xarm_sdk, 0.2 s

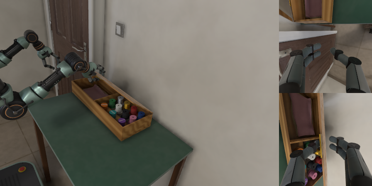R 616 -151 254, 74 30 -59, 62 1 78, 22, tips 0 -22 146, 12 18 146, -12 18 146. L 492 233 188, 50 -6 -86, -87 -1 -50, 24, tips 0 21 145, 12 -20 146, -12 -20 147. Base. Camera 115 -1012 736, 61 62 -50, 76 -64 13
right.set_servo_cartesian([615.6, -151.2, 254.3, 127.2, -10.3, 104.6])
right.set_gripper_position(150)
right.move_thumb(0.0, -21.6, 146.0)
right.move_index(11.5, 17.6, 146.2)
right.move_middle(-11.5, 17.9, 146.4)
left.set_servo_cartesian([492.2, 232.9, 187.7, -149.9, -3.6, -91.3])
left.set_gripper_position(162)
left.move_thumb(0.0, 21.2, 145.4)
left.move_index(11.5, -19.7, 146.2)
left.move_middle(-11.5, -20.2, 146.6)
base.move(0.0, 0.0, 0.0)

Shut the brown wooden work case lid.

right.set_servo_cartesian([602.3, -151.1, 236.2, 125.6, -10.5, 105.3])
right.set_gripper_position(129)
right.move_thumb(0.0, -18.1, 145.2)
right.move_index(11.5, 17.9, 146.3)
right.move_middle(-11.5, 18.2, 146.5)
left.set_servo_cartesian([492.3, 233.1, 187.6, -149.9, -3.6, -91.2])
left.move_thumb(0.0, 21.5, 145.4)
left.move_index(11.5, -19.5, 146.2)
left.move_middle(-11.5, -20.9, 146.8)
